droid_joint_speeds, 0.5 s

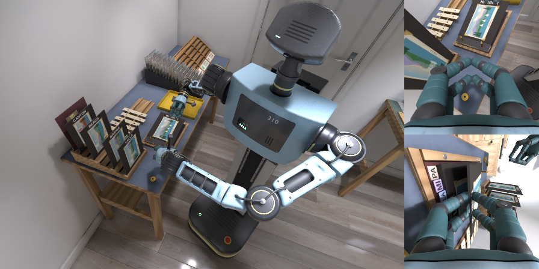R joints -52 4 72 79 -65 98 65, 49 -486 864, 85 35 -39, 36 16 92, 0, tips 19 -9 131, 19 7 130, -19 7 131, -19 -8 131. L joints 65 -12 -93 68 -77 47 -160, 292 -293 939, -36 -66 -66, -75 63 -23, 0, tips 19 6 130, 19 -8 130, -19 -6 130, -19 7 130. Torso joints 754. Base. Camera 638 140 1667, -56 -39 -73, -66 74 11

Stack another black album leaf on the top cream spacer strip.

[-0.05, -0.09, 0.00, 0.29, -0.30, -0.19, 0.18, 1.00, 0.000, -0.005, 0.001, 0.000, 0.015, 0.007, 0.000, 0.014, 0.005, 0.000, -0.011, 0.006, 0.00, 0.00, 0.00, 0.00, 0.00, 0.00, 0.00, 1.00, 0.000, 0.000, 0.000, 0.000, 0.000, 0.000, 0.000, 0.000, 0.000, 0.000, 0.000, 0.000, 0.001, 0.000, 0.000, 0.000]
